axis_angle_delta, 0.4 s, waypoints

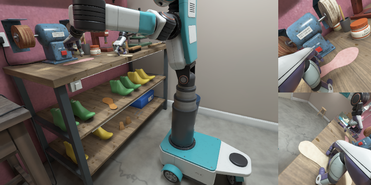R 475 35 838, 0 0 -100, -1 100 0, 24, tips 15 17 106, 17 76 105, 7 37 86, -8 32 78, -18 32 71. L 575 327 894, 13 -10 -99, -99 -1 -13, 38, tips 15 -9 115, 15 -86 116, 7 -37 86, -8 -31 78, -18 -32 70. Camera -234 876 1021, 51 -76 -41, -84 -54 -6

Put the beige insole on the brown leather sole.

right position: 0.0 0.0 -0.6; rotation: 0.42 0.89 0.17 0.3; gripper: 0.8; thumb: 0.2 2.1 -0.6; index: 0.3 -1.9 -0.9; middle: 0.0 -0.2 -0.4; ring: 0.0 -0.1 -0.4; little: 0.1 -0.1 -0.3
left position: 0.1 0.0 0.0; gripper: 3.7; thumb: 0.1 0.0 -0.1; middle: 0.0 0.0 0.0; ring: 0.0 0.0 0.0; little: 0.0 0.0 0.1
